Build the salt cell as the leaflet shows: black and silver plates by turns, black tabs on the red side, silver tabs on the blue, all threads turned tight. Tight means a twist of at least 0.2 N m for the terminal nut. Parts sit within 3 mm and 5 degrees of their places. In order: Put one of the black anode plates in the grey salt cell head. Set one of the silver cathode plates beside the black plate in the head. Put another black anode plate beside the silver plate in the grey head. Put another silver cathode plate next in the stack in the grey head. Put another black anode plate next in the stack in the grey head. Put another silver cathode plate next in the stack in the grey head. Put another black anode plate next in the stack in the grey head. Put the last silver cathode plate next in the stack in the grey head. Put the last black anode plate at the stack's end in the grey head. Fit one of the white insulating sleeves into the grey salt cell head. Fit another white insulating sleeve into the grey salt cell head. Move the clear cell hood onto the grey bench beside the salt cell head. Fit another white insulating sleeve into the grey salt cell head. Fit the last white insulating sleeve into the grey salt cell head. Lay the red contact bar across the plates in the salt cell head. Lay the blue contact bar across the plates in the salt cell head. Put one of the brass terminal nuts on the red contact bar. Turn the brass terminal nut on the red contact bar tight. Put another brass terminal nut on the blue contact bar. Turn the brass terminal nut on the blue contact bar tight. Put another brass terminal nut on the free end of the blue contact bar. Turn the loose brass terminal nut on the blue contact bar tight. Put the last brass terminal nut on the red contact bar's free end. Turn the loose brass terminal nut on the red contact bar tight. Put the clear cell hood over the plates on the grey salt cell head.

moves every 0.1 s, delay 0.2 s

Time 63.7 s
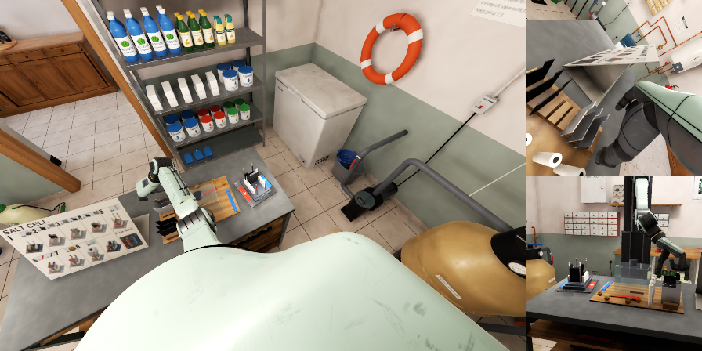C555 R359704356488596525410500457064t519499649i519613649m508553589r487549579e444641292

R500521500t500501500i500499500m500500501r500500501
R501521500m500500501r500500501
R501518500
R500515500
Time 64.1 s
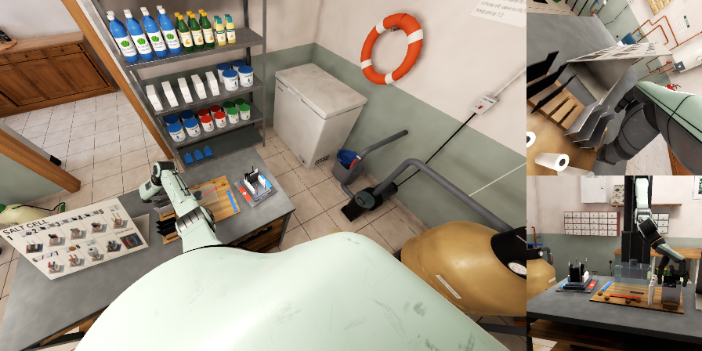C555 R359713356488596525410500457058t520503649i519608650m508552589r487548579e444639293

R500508500
R500502500
hold
Rt500502500i500497500
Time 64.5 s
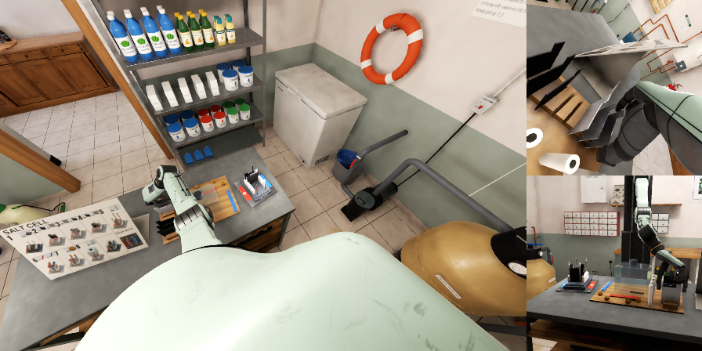C555 R359717356488596525410500457059t520502649i519609650m508553590r487549580e443638294

Rt500505500i500494500
Ri500494500
Rt500505500i500494500
Rt500505500i500494500
Rt500502500i500497500
Rt500504500i501495500m500500497r500500497
Rm500499496r500500496
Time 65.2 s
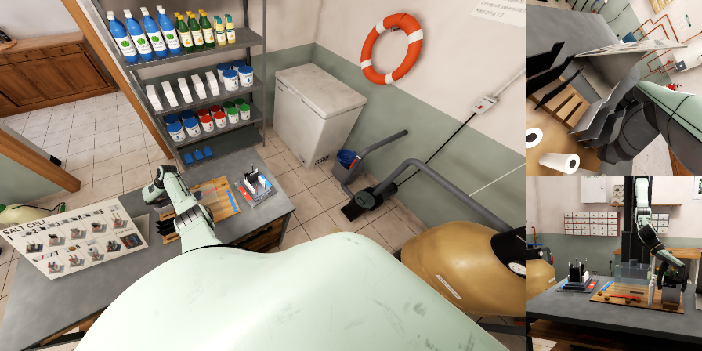C555 R359717356488596525410500457052t520507649i519603650m508553590r487549580e443638294

Rt500506500i501494500
Rm500500496r500500496
hold
R500499500t500507500i500493500m500500497r500501497
R500495500t500510500i500490500m500500496r500501497
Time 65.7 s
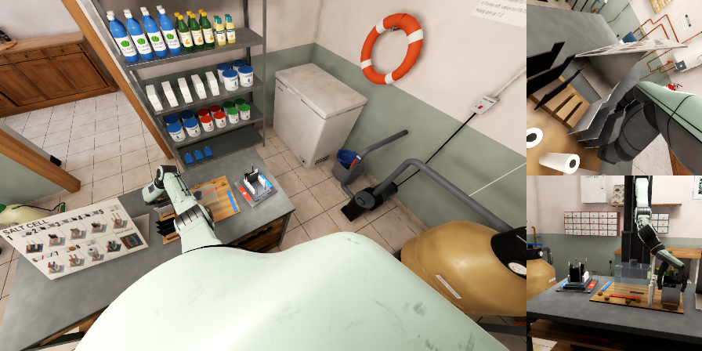C555 R359717356488596525410500457051t520507649i520602650m508552584r487549575e443638294

R500490500i500489500r500501497
R500484500t501511500i501488500m500500496r500501497
R500480499500501500500m500500497r500501497
R500475499499507500500
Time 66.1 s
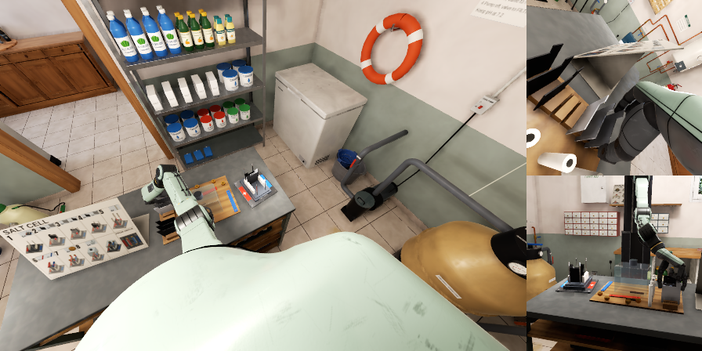C555 R359714356488596525410500457050t520508649i519602650m508552580r487550571e444640293

R500471500499514500500t500511500i501489500m500501498r500501498
R500469500500517500500
R500471499500517500500
R500482500499510499500
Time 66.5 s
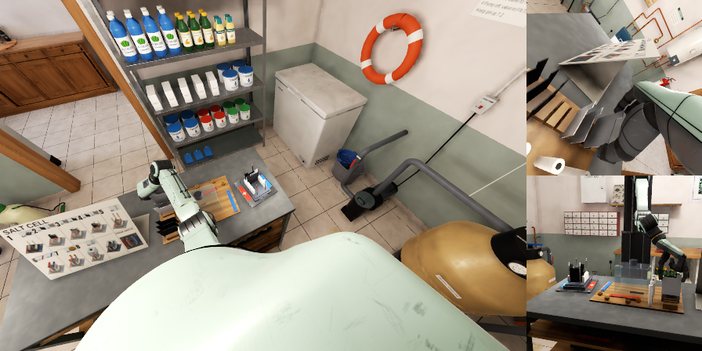C555 R359702356491596526405500470051t520507649i520602650m508553577r487551568e447645287

R500494500500503499500
R500500501m500501499
R500501500500500500500
R500497500500501500500
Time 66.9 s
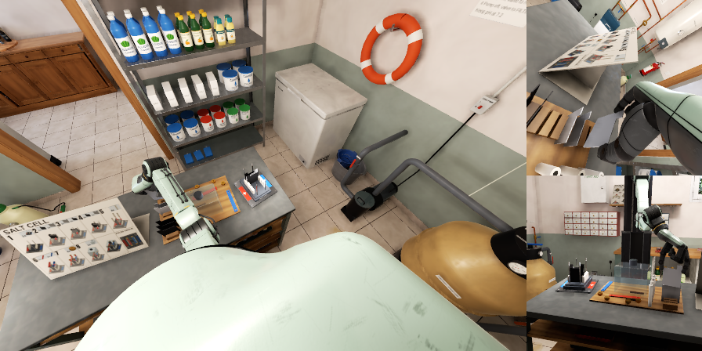C555 R360695356496596527401500483051t520507649i520602650m508553577r487551568e447647286

R503486501500508500500
R507475502500515500500
R513472503499518500500
R517474504499518500500
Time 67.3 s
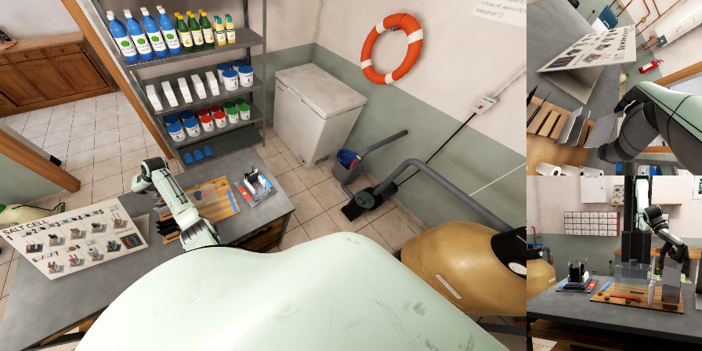C555 R360693356497596527401500488051t520507649i520602650m508554576r487551568e447647285

R522479506500518500500
R525484507500519500500
R528489508499519499500
R529492508499518499500
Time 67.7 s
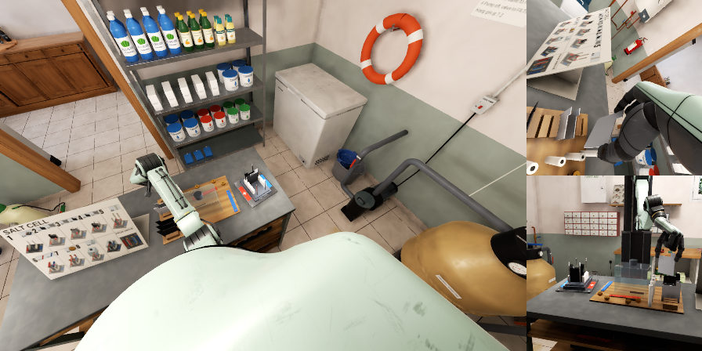C555 R369681358504597526402499519051t520507649i520602650m508554576r487551568e451652280

R530495508500518500500
R530497509500518500500
R531499509500518499500
R531499509500519499500
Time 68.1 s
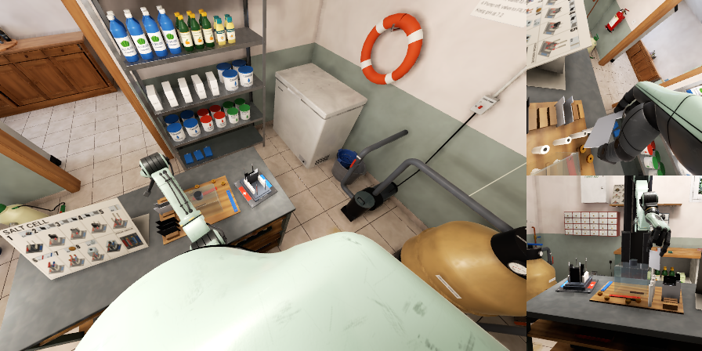C555 R383678362511597522411499546051t520507649i520602650m508554576r487551568e456655277

R530499508500519499500
R530499509500518499500
R531499509499518500500
R531499508500518500500
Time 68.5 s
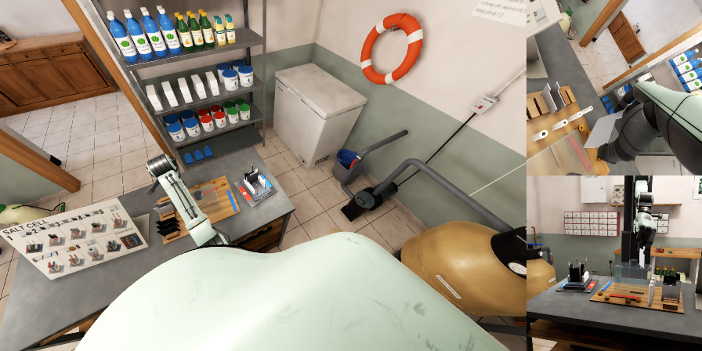C555 R396677366517597518428499570051t520507649i520602650m508554576r487551568e459657275

R530498508500518499500
R531499509500519499500
R530498509500519500500
R530499509500518500500
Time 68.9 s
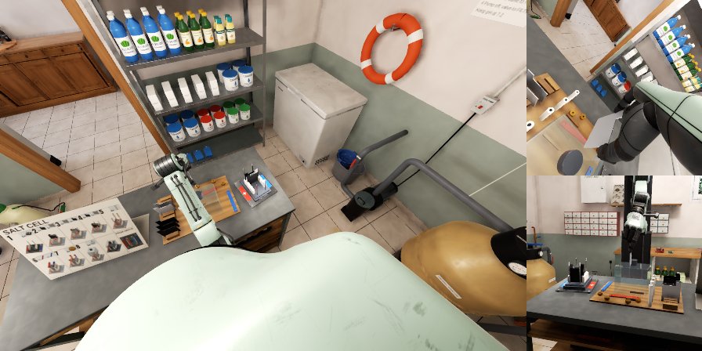C555 R410677369520597512451500587051t520507649i520602650m508554576r487551568e462658275

R531499509500518499500
R531499509500518499500
R531498509500518500500
R531498509500518500500
